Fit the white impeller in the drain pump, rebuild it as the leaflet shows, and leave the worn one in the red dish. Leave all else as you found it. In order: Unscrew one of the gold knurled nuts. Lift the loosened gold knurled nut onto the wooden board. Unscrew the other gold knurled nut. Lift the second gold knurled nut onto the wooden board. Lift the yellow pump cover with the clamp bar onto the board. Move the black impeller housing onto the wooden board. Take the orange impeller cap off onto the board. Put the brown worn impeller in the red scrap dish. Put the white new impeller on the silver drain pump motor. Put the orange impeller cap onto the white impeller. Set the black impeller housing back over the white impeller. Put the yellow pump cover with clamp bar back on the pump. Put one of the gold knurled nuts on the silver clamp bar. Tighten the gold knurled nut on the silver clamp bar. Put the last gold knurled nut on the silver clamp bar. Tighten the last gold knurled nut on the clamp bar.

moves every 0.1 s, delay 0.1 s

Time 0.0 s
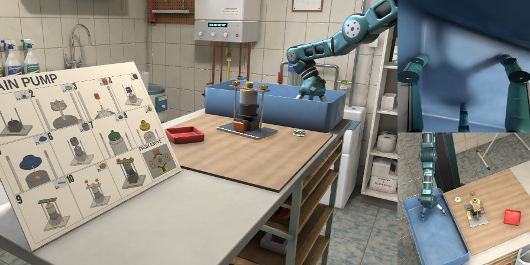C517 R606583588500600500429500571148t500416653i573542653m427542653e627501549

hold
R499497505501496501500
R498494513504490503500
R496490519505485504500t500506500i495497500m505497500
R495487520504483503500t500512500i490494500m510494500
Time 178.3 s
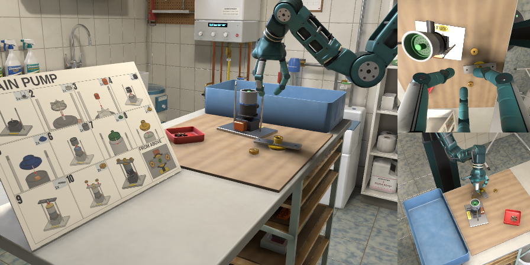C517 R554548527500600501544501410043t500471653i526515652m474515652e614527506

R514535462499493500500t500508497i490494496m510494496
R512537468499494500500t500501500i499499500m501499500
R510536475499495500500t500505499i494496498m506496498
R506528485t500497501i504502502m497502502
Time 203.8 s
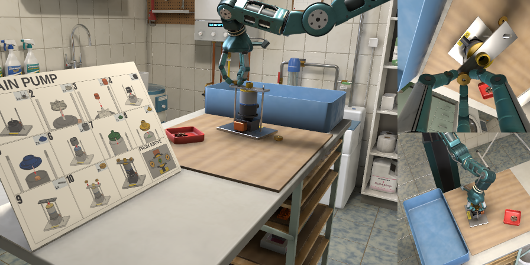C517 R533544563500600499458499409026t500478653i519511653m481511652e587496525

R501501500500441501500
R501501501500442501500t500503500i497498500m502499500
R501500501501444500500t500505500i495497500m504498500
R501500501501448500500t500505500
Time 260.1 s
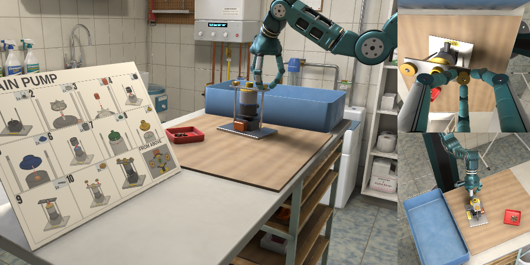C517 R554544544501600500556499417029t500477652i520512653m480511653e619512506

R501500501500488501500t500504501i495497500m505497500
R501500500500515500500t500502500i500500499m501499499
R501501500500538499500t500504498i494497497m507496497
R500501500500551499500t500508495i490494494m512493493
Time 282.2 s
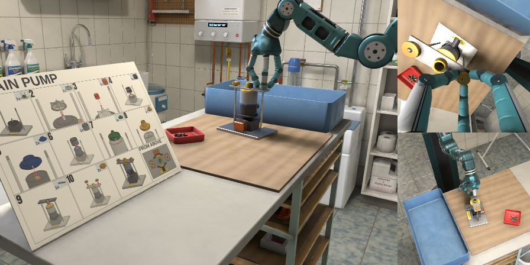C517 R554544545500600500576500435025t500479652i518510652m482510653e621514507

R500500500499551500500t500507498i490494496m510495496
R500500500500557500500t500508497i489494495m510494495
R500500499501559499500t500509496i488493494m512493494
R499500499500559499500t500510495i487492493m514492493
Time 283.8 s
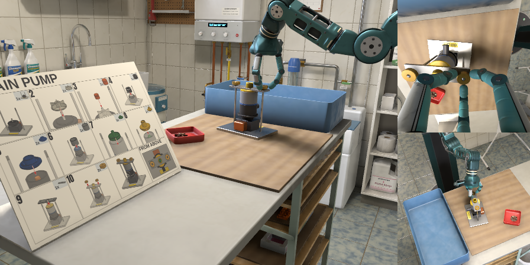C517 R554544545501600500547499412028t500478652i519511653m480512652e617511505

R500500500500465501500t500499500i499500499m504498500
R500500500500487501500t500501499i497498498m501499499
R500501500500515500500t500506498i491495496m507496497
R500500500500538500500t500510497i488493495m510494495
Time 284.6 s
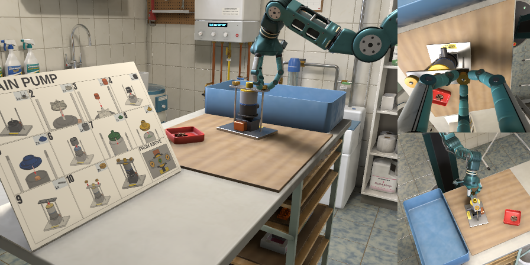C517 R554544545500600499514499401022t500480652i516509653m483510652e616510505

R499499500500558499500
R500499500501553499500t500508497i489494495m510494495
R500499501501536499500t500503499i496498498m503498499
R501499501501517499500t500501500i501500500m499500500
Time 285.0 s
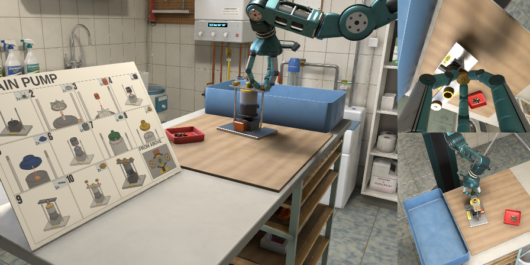C517 R554544545500600500441500419022t500480652i516509653m483510652e606496507

R501499501500506500500t500499500m498501500
Rt500498500i501500500m498501500
R500500500t500497500i501501500m498501500
Rt500497500i502501499m498501500
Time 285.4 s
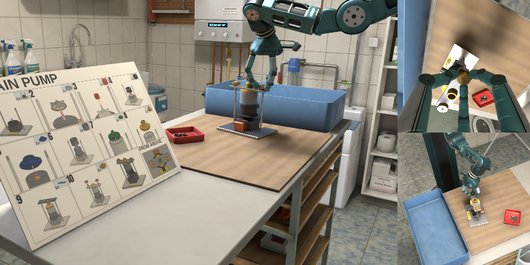C517 R554544545500600500434500425027t500478652i518511653m481511652e604492508

Rt500499500i502501499
R500500500500496500500i502501500
R500500500500480500500t500499500i502501500
R500500499500461500500i502501500m499501500
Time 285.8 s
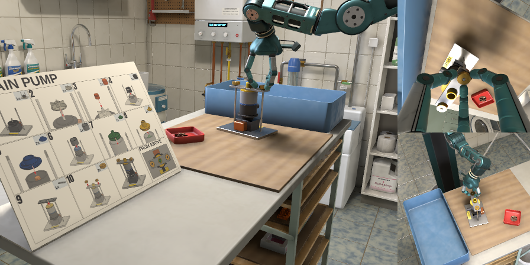C517 R553544545500600500438500422031t500476652i520512653m479512652e604492508

R501500499500449500500
R501500500500443500500
R501500500500442500500
R501500501500442500500t500503500i497499500m502499500
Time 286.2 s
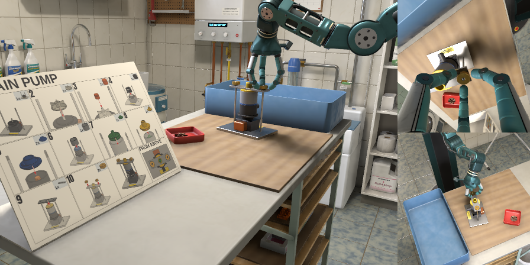C517 R553544545500600499508499400034t500475652i522513652m478513652e612506505

R501500501500443501500t500505500i496497500m504498500
R501500501500448501500t500505500
R500500501501465501500t500505500i495497500m504498500
R500500500500484500500t500500499i495497500m504498500
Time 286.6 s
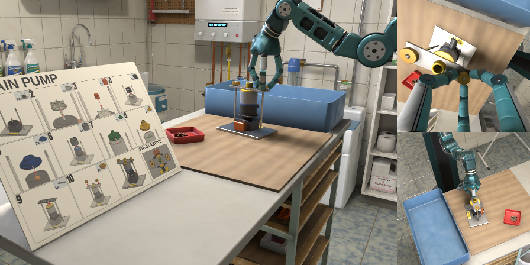C517 R554544545500600500575500434026t500479653i519511653m481511652e620513507

Rt500501499i499499499m501499499
Rt500505498i494497497m506497497
Rt500510497i490494494m510494495
Rt500509497m509495496
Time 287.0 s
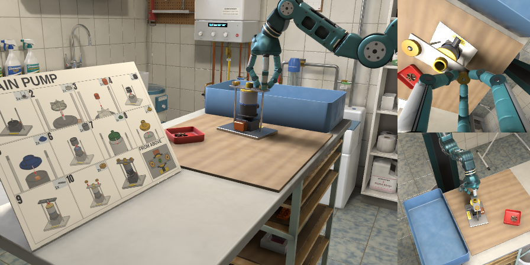C517 R554544545500600500580500439023t500480652i517510653m482510652e621514508

R501500500500504500500
R501500500500523500500
R501500499500543500500
R500500499500554500500t500509496i489493495m511494495
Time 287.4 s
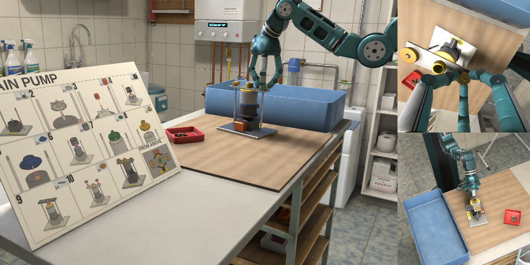C517 R554544545500600500565500424023t500480653i517510652m482510652e621513507

R499500499500557500500t500511495i489493494m512493494
R499500500500558499500t500512495i488493494m512492494
R499500500501558499500
R499499500501557499500t500511495i488492494
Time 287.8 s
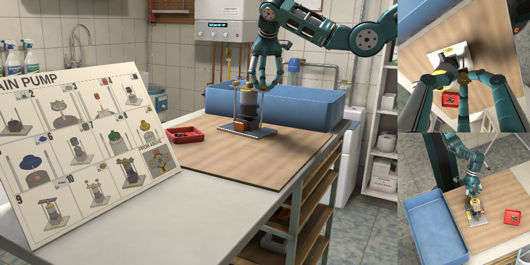C517 R554544545500600499490499401022t500481652i517510652m483510652e613506505

R500499499500553499500m512492493
R500499499500535499500
hold
hold
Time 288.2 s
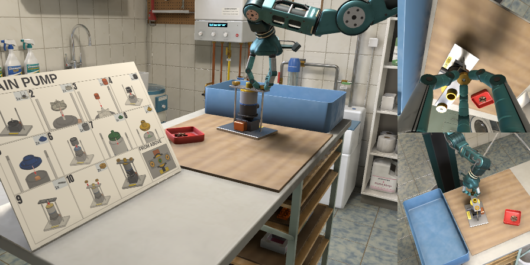C517 R554544545500600500435500424022t500481652i517510652m483510652e604493508

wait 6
Rt500508496i491494495m508495496
Rt500502499i497498499m502498499
Rt500499500i501500500m499500500
Rt500499500i501501500m499501500
Rt500499500i502501500m499501500
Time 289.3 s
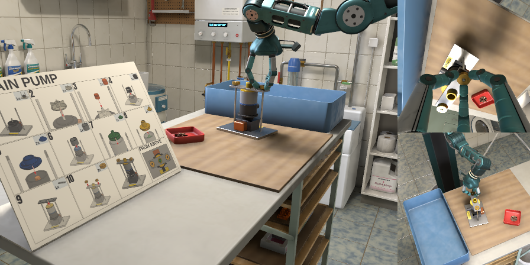C517 R554544545500600500435500424025t500479653i518510653m482511652e604492508

Rt500498500i502501500m498501500
Rt500495500i504502500m496502500
hold
hold
hold
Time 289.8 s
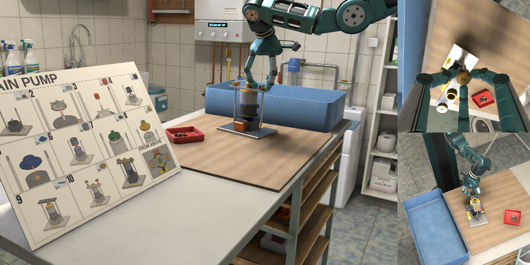C517 R554544545500600500435500424035t500474653i522513652m478513652e604492508

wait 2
R500499500
hold
R500497500500498500500
R500488500500492500500
R500479500500486500500t500497500i503502500m497502501
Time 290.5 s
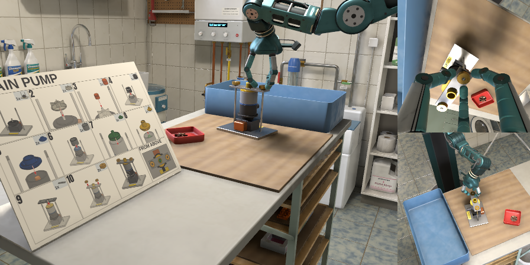C517 R554543545500600500436500423035t500474653i522513652m477513652e604492508

R501473500500483500500t500491500i508505500m492504501
R503472499500482500500t500486500i512507500m488507500
R507475497500482500500t500487500i512507500m488507500
R512481495500481500500
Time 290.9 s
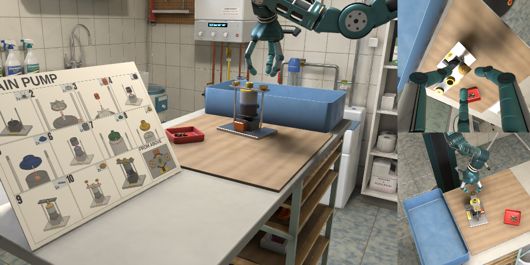C517 R554532544500600500457500410056t500462653i531518653m469518653e605495507

R515487495500481500500
R516490494500481500500i502501500
R516492494500480500500
R515493494500480500500
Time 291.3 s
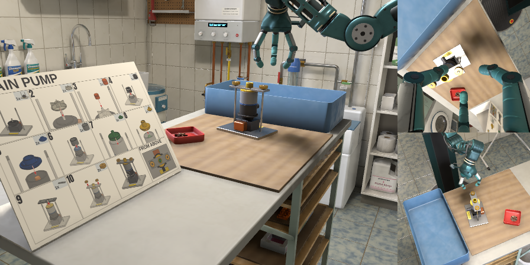C517 R560526542500600500484500401069t500457653i537521653m463521653e610503505

R515494495500481500500
R515495495500481500500
R515495495500481500500
R515495495500481499500
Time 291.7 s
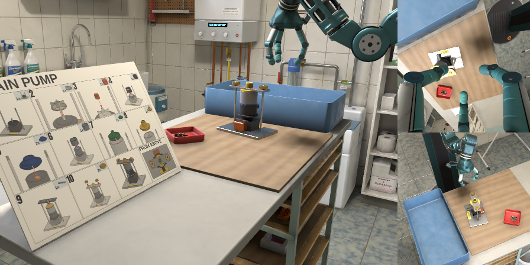C517 R567524540499600500512500401069t500457653i537522653m463521653e615509504

R513496495500483499500
R511497496499486500500
R506499498499492500500
R502499499500497500500
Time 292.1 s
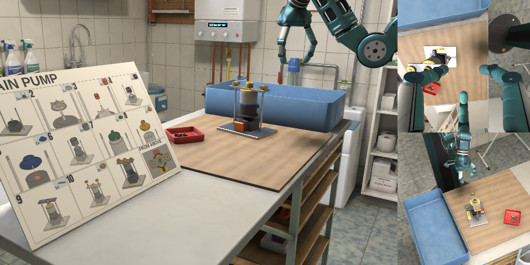C517 R572522538499600500535500406069t500457653i537522653m463521653e619513504

R500500500
hold
hold
hold
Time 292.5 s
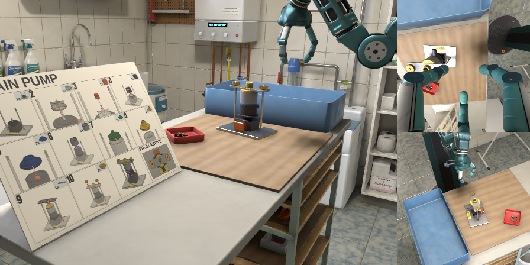C517 R572522538500600500536500407069t500457653i537522653m463521653e620514504

hold
hold
hold
hold
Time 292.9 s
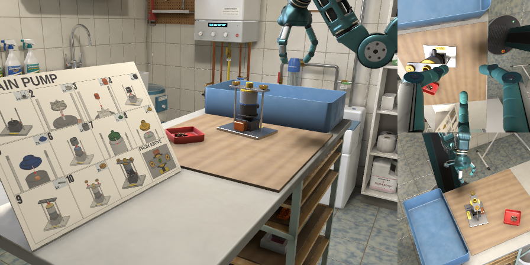C517 R572522538500600500536500407069t500457653i537522653m463521653e620514504

done
